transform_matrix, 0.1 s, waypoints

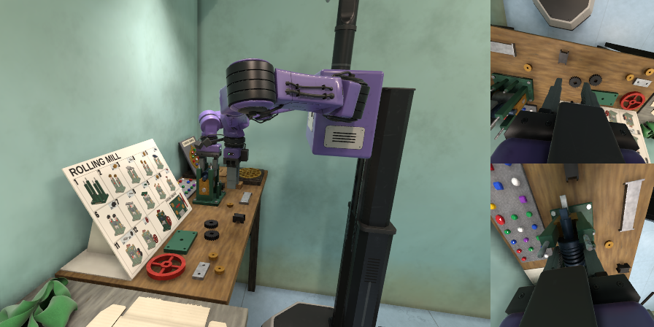R 512 -78 114, 0 1 -100, -100 1 0, 43. L 371 131 153, 0 0 -100, 2 100 0, 40. Base. Camera 214 1000 452, 13 -96 -25, -99 -15 4
right matrix: -0.005 -1.000 0.004 0.512 -1.000 0.005 0.006 -0.078 -0.006 -0.004 -1.000 0.114; gripper: 0.043
left matrix: -1.000 0.015 -0.003 0.371 0.015 1.000 0.001 0.131 0.003 0.001 -1.000 0.153; gripper: 0.040
base: 0.000 0.000 0.000

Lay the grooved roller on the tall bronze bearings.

right matrix: -0.014 -1.000 -0.003 0.513 -1.000 0.014 0.000 -0.078 0.000 0.003 -1.000 0.113; gripper: 0.030
left matrix: -1.000 0.007 -0.001 0.370 0.007 1.000 0.011 0.131 0.001 0.011 -1.000 0.153
